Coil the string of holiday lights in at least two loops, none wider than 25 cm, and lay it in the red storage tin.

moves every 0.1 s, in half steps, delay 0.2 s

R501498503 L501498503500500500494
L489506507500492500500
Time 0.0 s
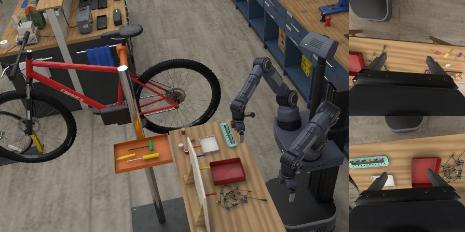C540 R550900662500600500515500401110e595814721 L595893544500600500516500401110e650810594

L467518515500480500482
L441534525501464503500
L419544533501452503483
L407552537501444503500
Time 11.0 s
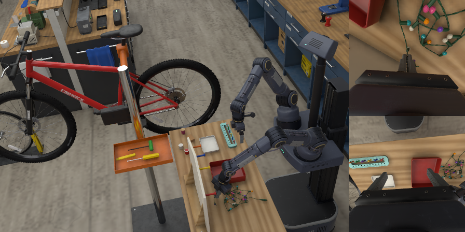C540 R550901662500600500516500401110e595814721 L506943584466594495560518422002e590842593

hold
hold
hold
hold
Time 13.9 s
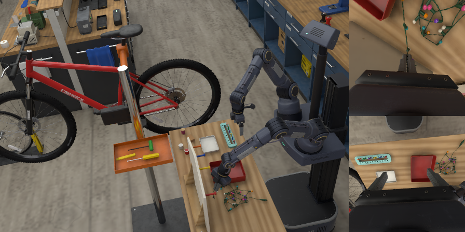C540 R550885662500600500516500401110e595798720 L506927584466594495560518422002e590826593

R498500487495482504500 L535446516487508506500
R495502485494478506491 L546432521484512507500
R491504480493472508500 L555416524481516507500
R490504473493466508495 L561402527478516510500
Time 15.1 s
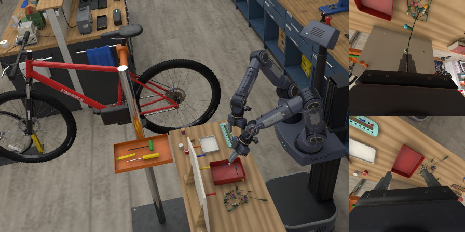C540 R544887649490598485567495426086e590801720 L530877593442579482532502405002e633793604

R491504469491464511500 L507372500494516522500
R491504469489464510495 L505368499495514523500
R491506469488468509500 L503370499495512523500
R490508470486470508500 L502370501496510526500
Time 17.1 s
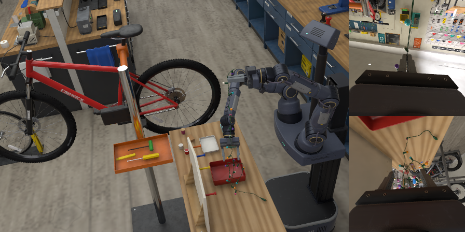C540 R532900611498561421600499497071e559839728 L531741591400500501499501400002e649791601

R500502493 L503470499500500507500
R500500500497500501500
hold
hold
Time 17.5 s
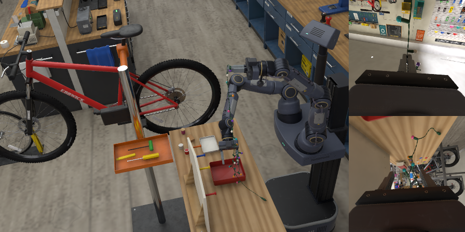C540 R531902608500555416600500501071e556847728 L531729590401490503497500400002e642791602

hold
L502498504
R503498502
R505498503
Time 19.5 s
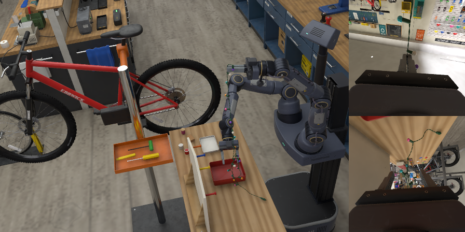C540 R532902608500554416600500501071e556847729 L531729590401490503497500400002e642791602

hold
hold
hold
hold
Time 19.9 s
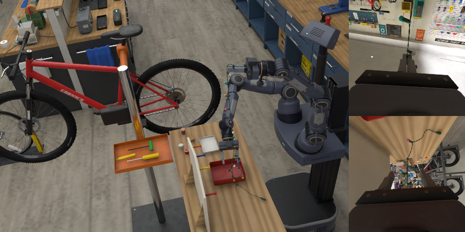C540 R532902608500554416600500501071e556847729 L531729590401490503497500400002e642791602

hold
hold
hold
hold
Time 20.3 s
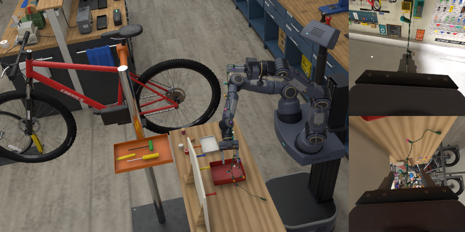C540 R532902608500554416600500501071e556847729 L531729590401490503497500400002e642791602

hold
hold
hold
hold
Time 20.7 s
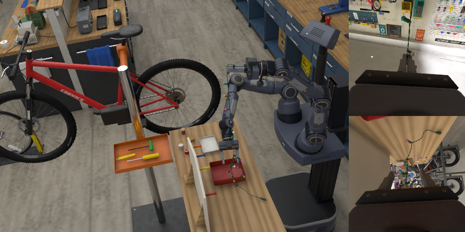C540 R532902608500554416600500501071e556847729 L531729590401490503497500400002e642791602

hold
hold
hold
hold
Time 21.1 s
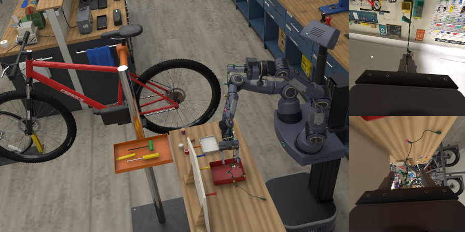C540 R532902608500554416600500501071e556847729 L531729590401490503497500400002e642791602

hold
hold
hold
hold
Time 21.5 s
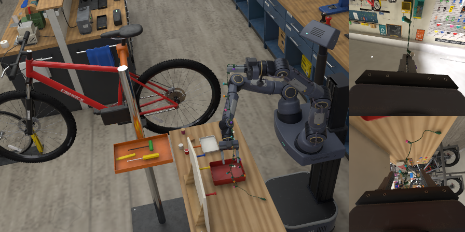C540 R532902608500554416600500501071e556847729 L531729590401490503497500400002e642791602

hold
hold
hold
hold
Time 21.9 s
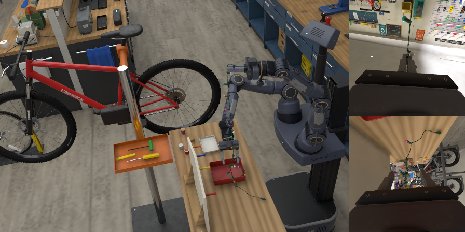C540 R532902608500554416600500501071e556847729 L531729590401490503497500400002e642791602

hold
hold
hold
hold
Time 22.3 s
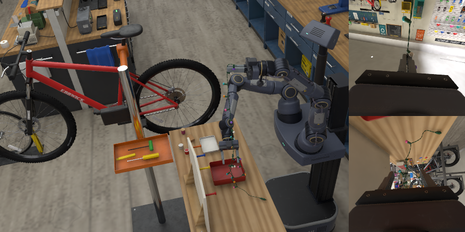C540 R532902608500554416600500501071e556847729 L531729590401490503497500400002e642791602

hold
hold
hold
hold
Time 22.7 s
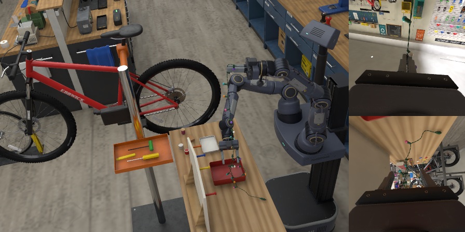C540 R532902608500554416600500501071e556847729 L531729590401490503497500400002e642791602

hold
hold
hold
hold
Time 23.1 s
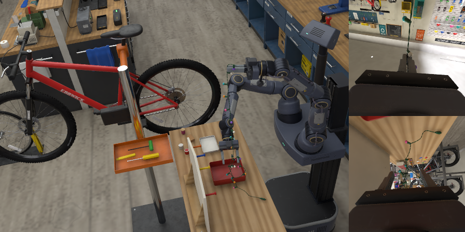C540 R532902608500554416600500501071e556847729 L531729590401490503497500400002e642791602

hold
hold
hold
hold
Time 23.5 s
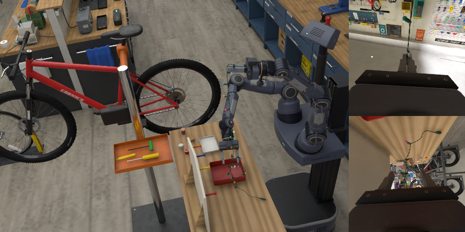C540 R532902608500554416600500501071e556847729 L531729590401490503497500400002e642791602

hold
hold
hold
hold
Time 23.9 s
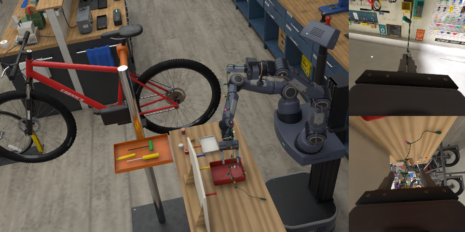C540 R532902608500554416600500501071e556847729 L531729590401490503497500400002e642791602

hold
hold
hold
hold
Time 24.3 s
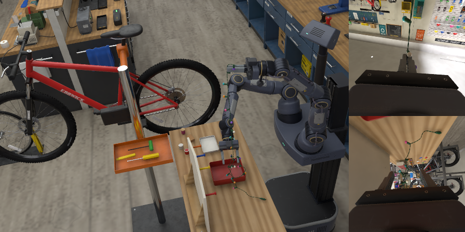C540 R532902608500554416600500501071e556847729 L531729590401490503497500400002e642791602

hold
hold
hold
hold
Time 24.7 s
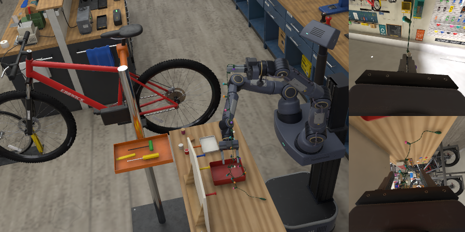C540 R532902608500554416600500501071e556847729 L531729590401490503497500400002e642791602

hold
hold
hold
hold
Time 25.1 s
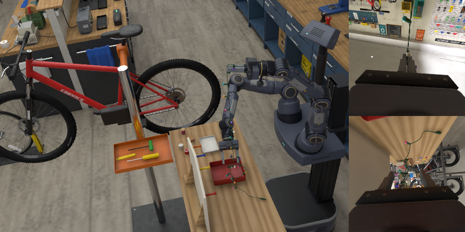C540 R532902608500554416600500501071e556847729 L531729590401490503497500400002e642791602

hold
R510490499496508491496
R522480495491518483491
R531468491488526474500
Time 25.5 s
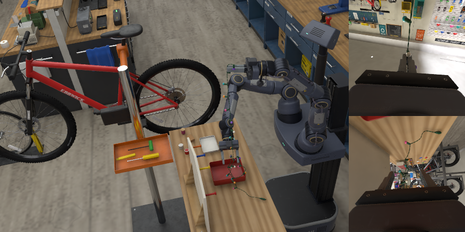C540 R532902608500554416600500501071e556847729 L531729590401490503497500400002e642791602

R538462488485532467486
R541460487482536464500
R541460487481536465495
R539462489481536465500
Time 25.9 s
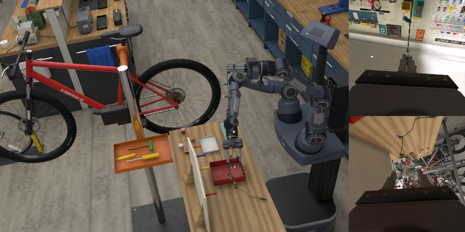C540 R537896606494548412597482484057e558840729 L531729590401490503497500400002e642791602

R541462490482536464495
R539460489482536464500
R537462489483534466497
R533470492487528471500
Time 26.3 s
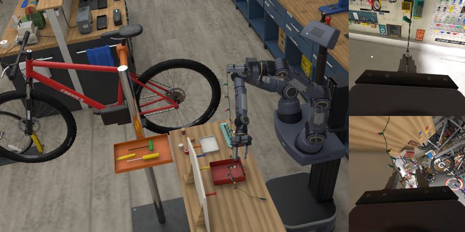C540 R545888603482539410581454464047e563830726 L531729590401490503497500400002e642791602

R524478496489522479500
R514486499493512489500
R506494501
hold
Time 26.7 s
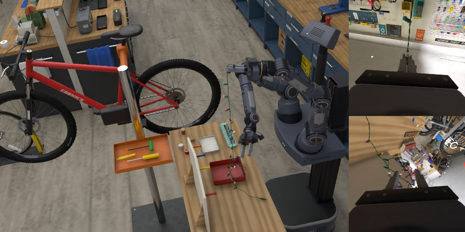C540 R552882601470535411561435454044e568822721 L531729590401490503497500400002e642791602

hold
hold
hold
hold
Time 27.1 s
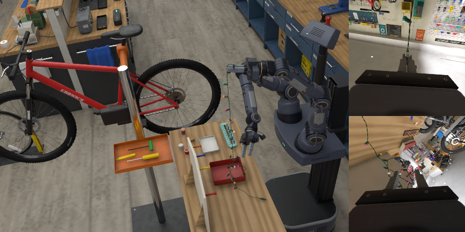C540 R552881601469534411559433454044e569822721 L531729590401490503497500400002e642791602

R503498499493508477500
R504498498484518453497
R504500498475530426500
R504502498469536409500
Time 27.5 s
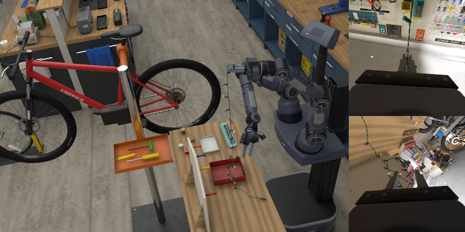C540 R552881601470534411554429454044e568822721 L531729590401490503497500400002e642791602

R505500496466538402500
R503500495464538401495
R503500495466538402500
R503502495465538399500
